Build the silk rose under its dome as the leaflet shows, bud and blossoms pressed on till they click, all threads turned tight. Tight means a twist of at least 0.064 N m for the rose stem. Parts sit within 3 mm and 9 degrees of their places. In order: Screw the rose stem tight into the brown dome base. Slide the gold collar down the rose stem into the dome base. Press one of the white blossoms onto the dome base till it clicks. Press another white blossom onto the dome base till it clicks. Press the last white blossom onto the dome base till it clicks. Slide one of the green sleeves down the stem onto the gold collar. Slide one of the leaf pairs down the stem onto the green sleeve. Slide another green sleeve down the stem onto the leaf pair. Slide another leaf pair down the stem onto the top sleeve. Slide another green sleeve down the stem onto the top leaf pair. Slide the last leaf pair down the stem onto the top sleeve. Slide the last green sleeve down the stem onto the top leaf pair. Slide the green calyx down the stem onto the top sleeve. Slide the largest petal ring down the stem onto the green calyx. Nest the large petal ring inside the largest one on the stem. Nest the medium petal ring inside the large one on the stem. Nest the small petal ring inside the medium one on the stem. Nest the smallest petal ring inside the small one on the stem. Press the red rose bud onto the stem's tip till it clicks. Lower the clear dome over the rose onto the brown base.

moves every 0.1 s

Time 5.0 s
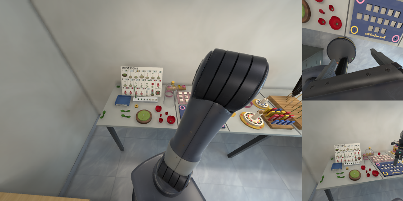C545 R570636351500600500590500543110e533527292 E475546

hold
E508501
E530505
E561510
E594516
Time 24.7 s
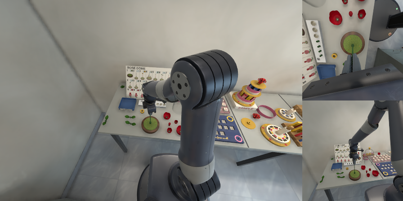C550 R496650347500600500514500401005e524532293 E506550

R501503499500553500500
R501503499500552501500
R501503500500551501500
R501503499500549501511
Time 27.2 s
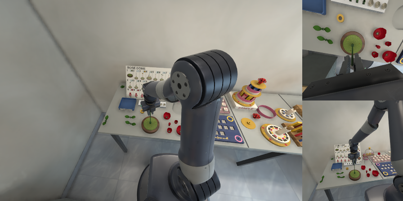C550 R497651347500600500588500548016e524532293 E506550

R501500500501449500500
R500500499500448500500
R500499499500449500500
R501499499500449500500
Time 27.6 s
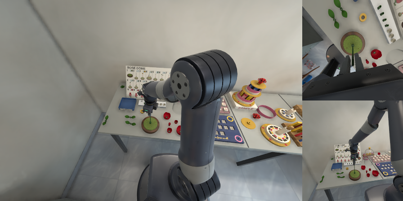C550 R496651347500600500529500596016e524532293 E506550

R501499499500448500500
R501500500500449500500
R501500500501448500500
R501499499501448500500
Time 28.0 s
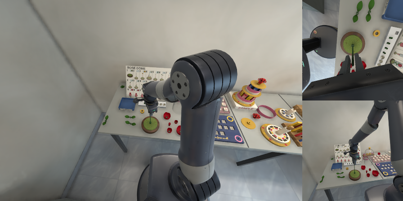C550 R497651347500600500453500588016e524532293 E506550

R501499499500448500500
R501499499500452500500
R501500499500469500500
hold
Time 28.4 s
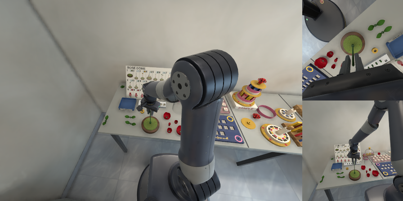C550 R497651347500600500409500542016e524532293 E506550

hold
R501499500500500500484
hold
hold
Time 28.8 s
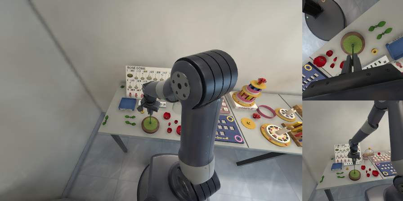C550 R496651347500600500408500540006e524532293 E506550

hold
R501500499500504500500
R501500499500522500500
R501500499500542500500
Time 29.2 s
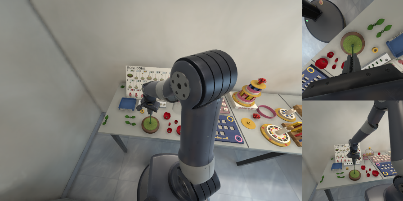C550 R496651347500600500415500553005e524532293 E506550

R502500499500550500500
R502500499500550500500
R502500499500552500500
R502500499500552500500
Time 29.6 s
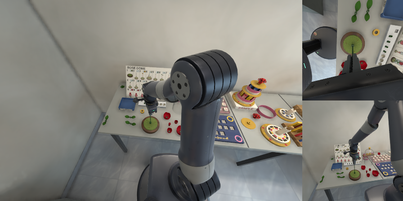C550 R496651347500600500466500594005e524532293 E506550

R502500499500552500500
R502500498500553500500
R502500498500551500500
R502500498500551500500
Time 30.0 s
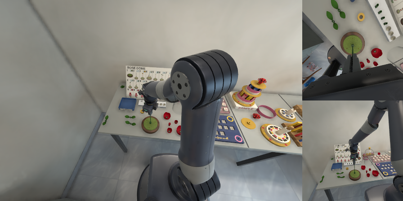C550 R496651347500600500552500585005e524532293 E506550

R501500498499551500500
R501500498499553500500
R501500498500552500500
R501500498500552500500
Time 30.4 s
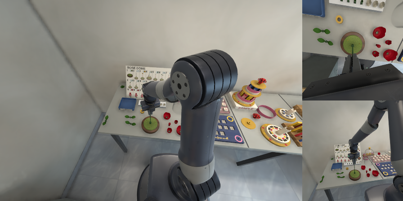C550 R496651347500600500597500524005e524532293 E506550

R501500498500552500500
R501500498499553501500
R501500498500552501500
R501500498500552500500
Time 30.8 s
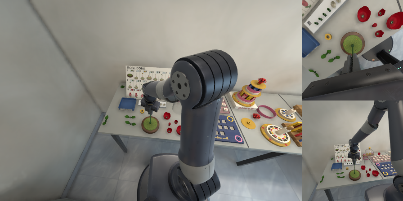C550 R497651347500600500586500448005e524532293 E506550

R501500498500552500500
R501500498500551500500
R501500498500552500500
R501500498500551500500
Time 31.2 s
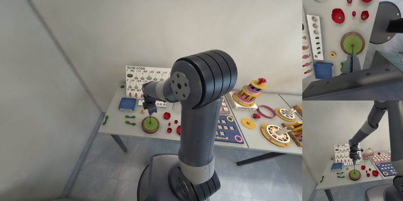C550 R497651347500600500524500403005e524532293 E506550

R501500499500552500500
R501500499500552500500
R501500499500552500500
R501500499500548500500
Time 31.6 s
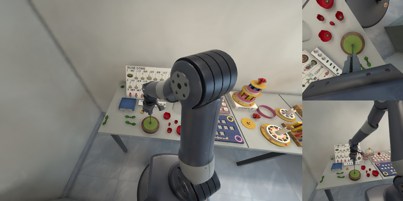C550 R497651347500600500448500415005e524532293 E506550

R501500499500529500500
R501500499500510500500
R501500499500502500500
hold
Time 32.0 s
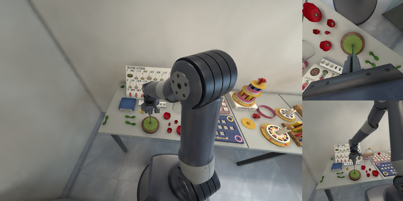C550 R497651347500600500427500431005e524532293 E506550

hold
R501500499500500500511
hold
hold
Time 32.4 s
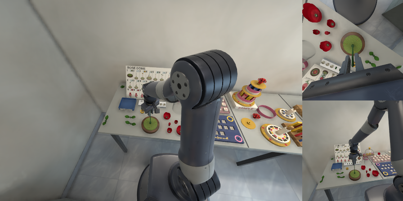C550 R497651347500600500427500432016e524532293 E506550

hold
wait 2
R500499500500478500500
R500499500500456500500
R501500499500450500500
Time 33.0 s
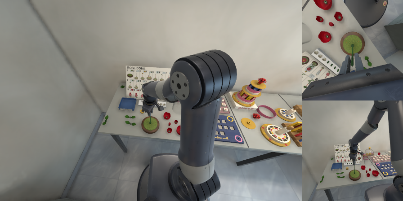C550 R496651347500600500462500408016e523532293 E506550

R501500499500449500500
R501499500500448501500
R501499500500447501500
R501499499500448500500
